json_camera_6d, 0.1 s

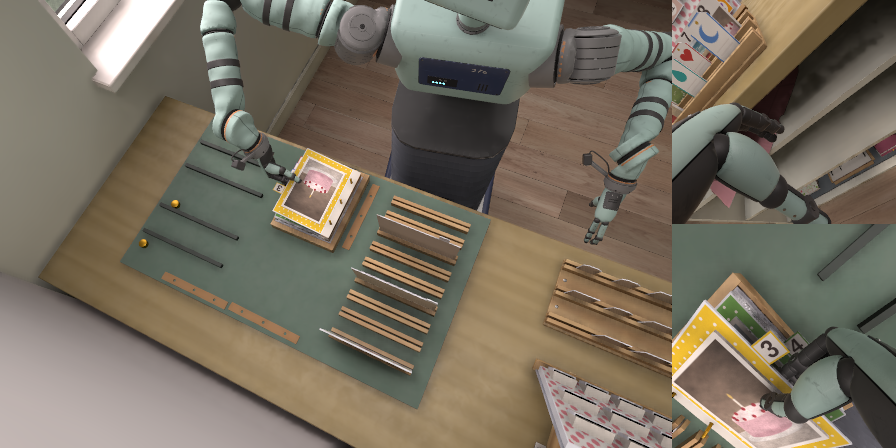R -97 -104 1118, 88 46 9, -21 22 95, 7, tips 13 26 105, 18 44 106, 3 47 105. L 631 -5 1136, 10 37 92, 26 -91 33, 81, tips 13 10 103, 18 -89 104, 3 -90 105. Base. Camera 1832, -10 -37 -92
{"right": {"position": [-0.097, -0.104, 1.118], "rotation": [-0.419, 0.860, -0.293, -0.213, 0.220, 0.952], "gripper": 0.007, "thumb": [0.013, 0.026, 0.105], "index": [0.018, 0.044, 0.106], "middle": [0.003, 0.047, 0.105]}, "left": {"position": [0.631, -0.005, 1.136], "rotation": [-0.960, -0.208, 0.189, 0.261, -0.907, 0.331], "gripper": 0.081, "thumb": [0.013, 0.010, 0.103], "index": [0.018, -0.089, 0.104], "middle": [0.003, -0.090, 0.105]}, "base": [0.000, 0.000, 0.000]}

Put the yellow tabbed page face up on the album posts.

{"right": {"position": [-0.097, -0.103, 1.119], "rotation": [-0.427, 0.856, -0.292, -0.357, 0.137, 0.924], "gripper": 0.022, "thumb": [0.013, 0.021, 0.104], "index": [0.018, 0.056, 0.105], "middle": [0.003, 0.054, 0.105]}, "left": {"position": [0.631, -0.005, 1.136], "rotation": [-0.960, -0.208, 0.188, 0.261, -0.907, 0.331], "gripper": 0.081, "thumb": [0.013, 0.010, 0.103], "index": [0.018, -0.089, 0.104], "middle": [0.003, -0.090, 0.105]}, "base": [0.000, 0.000, 0.000]}
